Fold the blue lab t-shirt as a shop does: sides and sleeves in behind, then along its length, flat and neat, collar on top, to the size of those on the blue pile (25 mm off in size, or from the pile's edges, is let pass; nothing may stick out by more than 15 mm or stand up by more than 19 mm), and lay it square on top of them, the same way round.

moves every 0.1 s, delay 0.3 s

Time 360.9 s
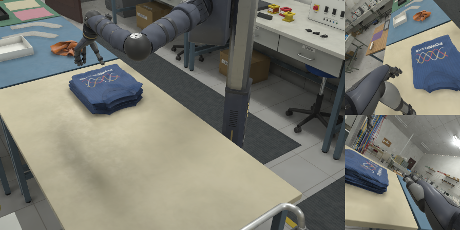C532 R455711763453586478417449478030t555604574i527643597m504653601r482645598l461621588e567653802 L416673632520598496583480448096t515512623i521394624m504394625r487393622l473398604e473625558

R503481508502505497500 L514488479500496501500
R502486506501503497500 L510491485500497500500
R501490504501502498500 L507494489500498500500
R500494502
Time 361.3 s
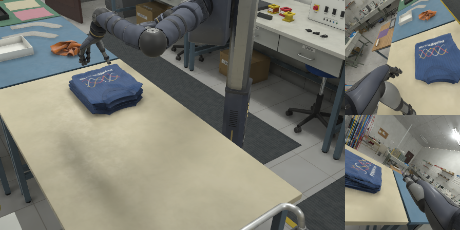C532 R458701767457589485412455484030t555604574i527643597m504653601r482645598l461621588e569643806 L424667620518598498587483454096t515512623i521394624m504394625r487393622l473398604e486618548

L501499498
R500500501 L500500500
hold
hold
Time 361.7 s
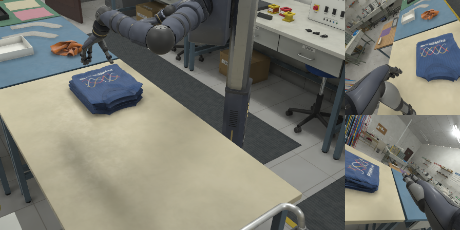C532 R458697769459590487411458486030t555604574i527643597m504653601r482645598l461621588e570639807 L427664616518598499588483456096t515512623i521394624m504394625r487393622l473398604e493614545

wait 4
Rl500499500
hold
Rl500499500
Rl499504495
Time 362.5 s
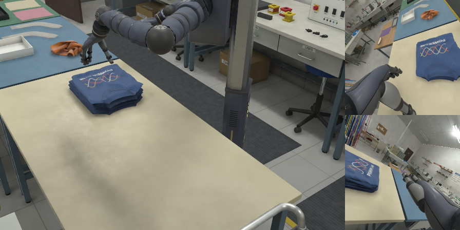C532 R458697769459590487411457486030t555604574i527643597m504653601r482645598l461621588e570639807 L427665616518598499588483456096t515512623i521394624m504394625r487393622l473398604e492614545

hold
hold
hold
hold
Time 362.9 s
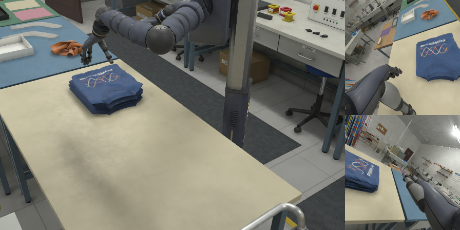C532 R458697769459590487411457486030t555604574i527643597m504653601r482645598l461618591e570639807 L427664616518598499588483456096t515512623i521394624m504394625r487393622l473398604e492614545

hold
hold
hold
hold
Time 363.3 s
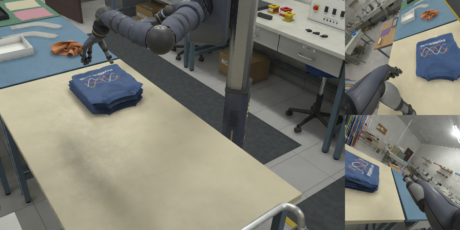C532 R458697769459590487411457486030t555604574i527643597m504653601r482645598l461620588e570639807 L427664616518598499588483456096t515512623i521394624m504394625r487393622l473398604e492614545

hold
hold
hold
hold
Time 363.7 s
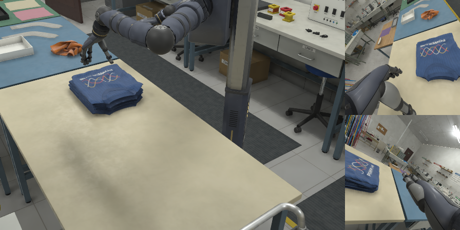C532 R458697769459590487411457486030t555604574i527643597m504653601r482645598l461621588e570639807 L427665616518598499588483456096t515512623i521394624m504394625r487393622l473398604e492614545

hold
hold
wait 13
Rl500499500
done
